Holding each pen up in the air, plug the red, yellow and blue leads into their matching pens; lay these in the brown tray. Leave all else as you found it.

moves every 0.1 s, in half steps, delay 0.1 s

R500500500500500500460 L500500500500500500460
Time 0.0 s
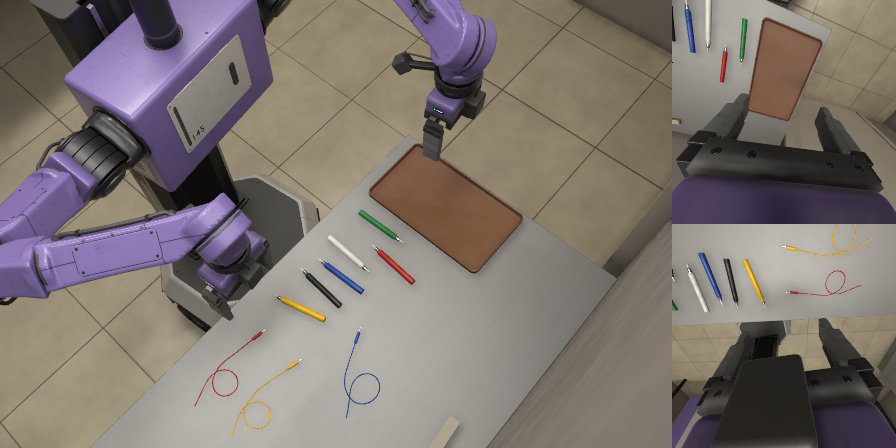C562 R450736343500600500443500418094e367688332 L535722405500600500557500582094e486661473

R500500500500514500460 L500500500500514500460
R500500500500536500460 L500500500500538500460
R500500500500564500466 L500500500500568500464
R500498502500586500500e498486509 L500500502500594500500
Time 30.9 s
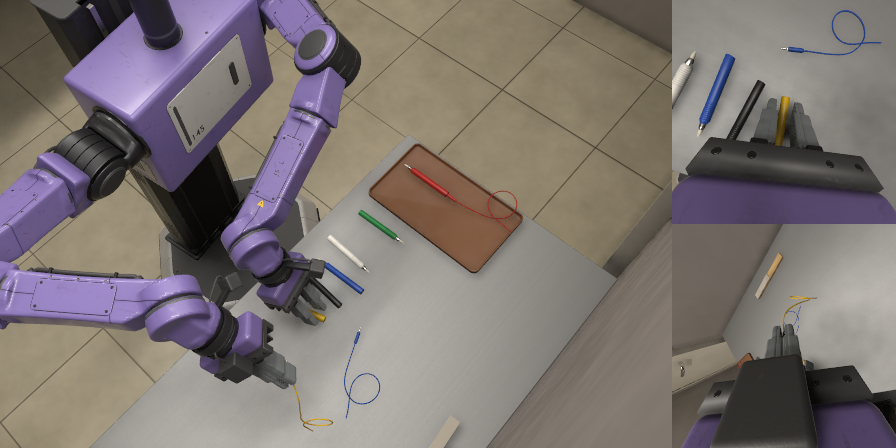C562 R470730305560577477420554473005e355694333 L476774344542587473455494411022e485705433

hold
L500500500500500500478
hold
hold
hold
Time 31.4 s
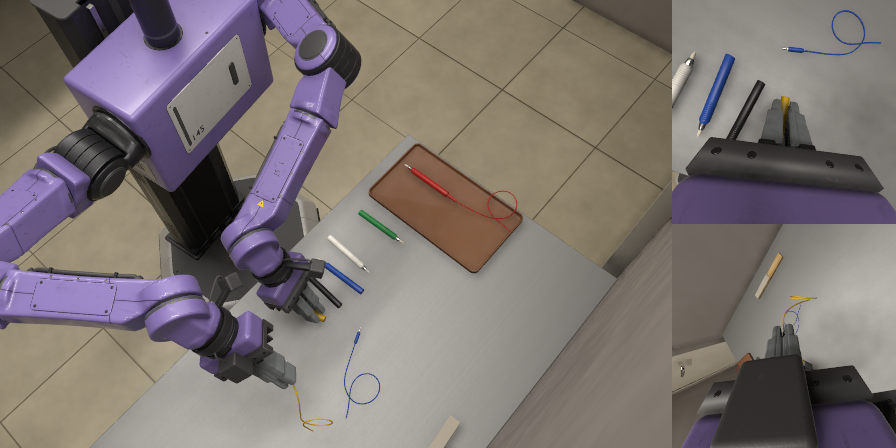C562 R470729305560577477420554473005e355694333 L476774344542587473455494411011e485705433

hold
L500494500
L500484500
L500468502498504502500
R500500502 L500454502497510505500
R504500507 L503440505494518510500
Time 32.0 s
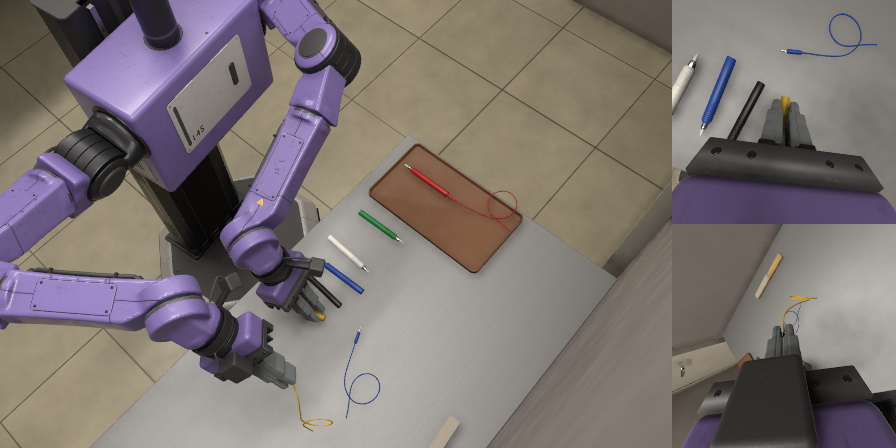C562 R470730304560577477420554473005e355694333 L475771344541587472453493412011e486702435

R510500516e505502497 L508434510491524514500e558476546
R520498532e513498495 L516432517486530518500e576484563
R529500549e521494493 L521434522484534520500e584494573
R541500563e529488493 L524434525482536520500e583502578
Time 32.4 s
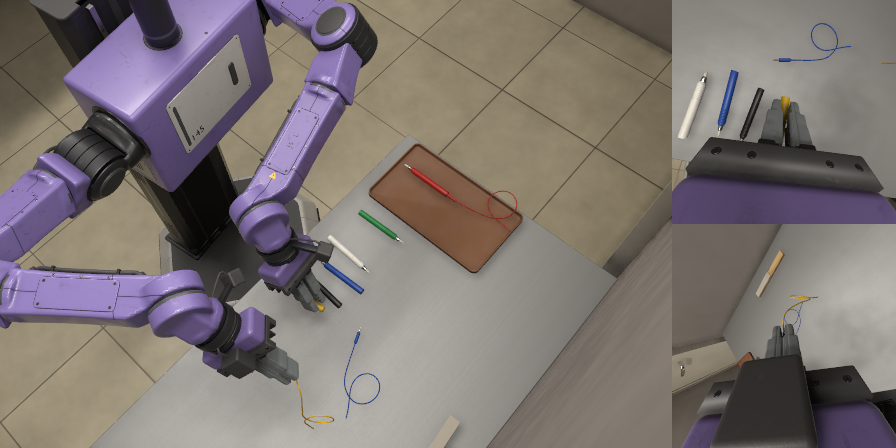C562 R472729308560577477420554473005e357693333 L477759346529587461441484421011e498698445

R545500574500498500500e538484494 L525434527482536520500e577512579
R549500579e545472500 L525436527482536519500e569520579
R550500583e549460507 L525436527484536518500e562528574
R551498583e553450515 L523436530484538518500
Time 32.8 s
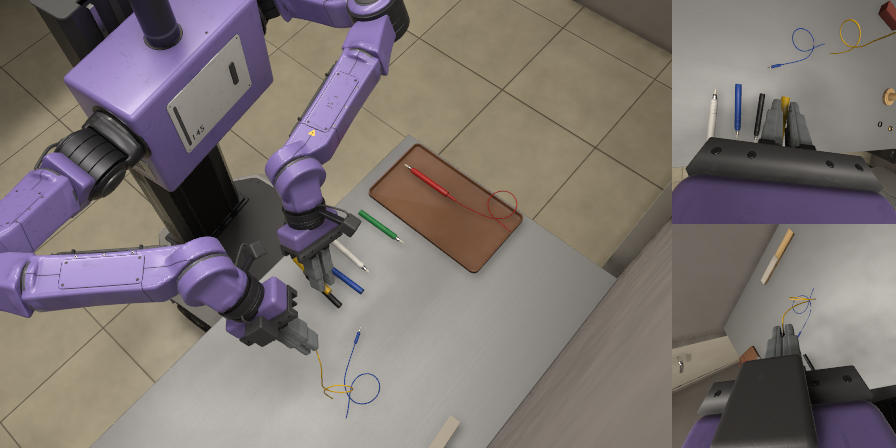C562 R482730322559577477420553472005e365688332 L482746351506584446427466440011e511701458

R550500583e555450518 L523434530482538520500
R547498580e554452521 L523436528482536520500
R540500575e548458522 L522440524484534518500
R529500563e537466518 L520450516487528515500
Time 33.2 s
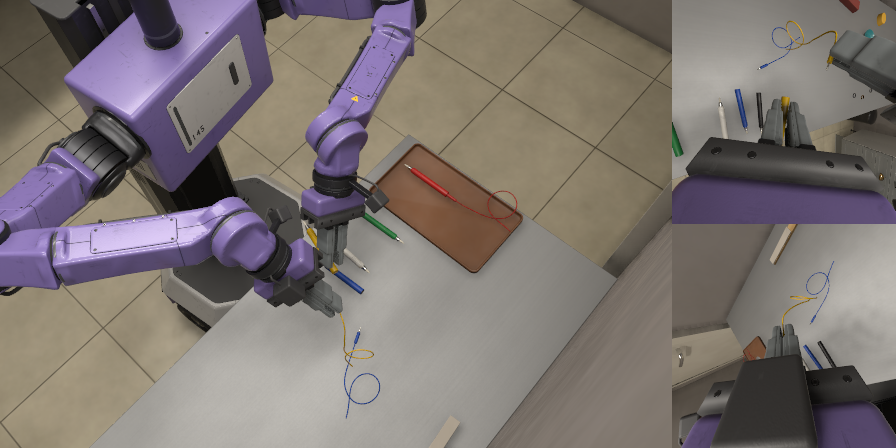C562 R490729337559577477420553472005e375680336 L486735356483577439421452461011e518708469

R517500549e526476515 L516462509490522512500
R507500533 L511476502494512508500
R500500518 L508486498497506503500
R498498509
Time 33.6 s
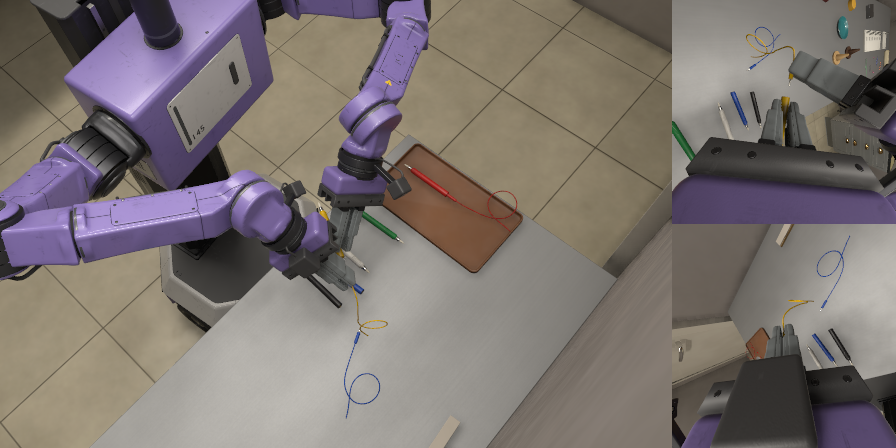C562 R492730344560577477420554472005e378676338 L488730357473573437420446472011e520711471

L500498498
hold
hold
hold
